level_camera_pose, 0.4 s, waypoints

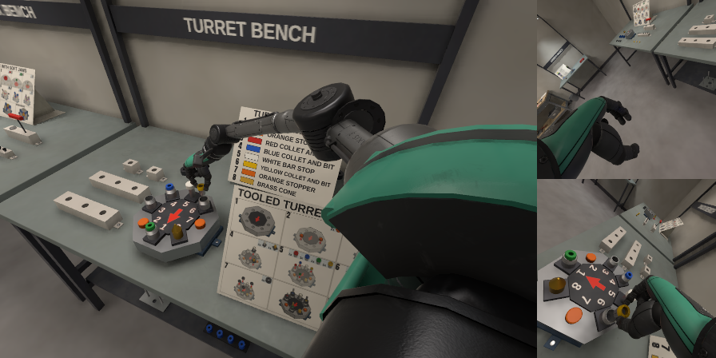R -209 520 626, 1 100 0, -91 1 40, 10, tips 15 29 124, 15 63 125, 6 45 63, -10 43 56, -22 41 51. L -607 232 -119, 0 100 -1, 79 -1 -62, 43, tips 15 -17 125, 24 -76 125, 6 -76 125, -10 -41 66, -22 -39 59. Base. Head -51 38. Camera 680, 0 62 79, 100 0 0
R448630407501600500409501540010t500500500i500500500m500500500r500500500l500500500 L348558220500600499579499438043t500500500i500500500m500500500r500500500l500500500 B500500500 E500500

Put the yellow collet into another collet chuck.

R448632406501600501409500540000t501514496i502487496r500499500l501499500 Ll501500500
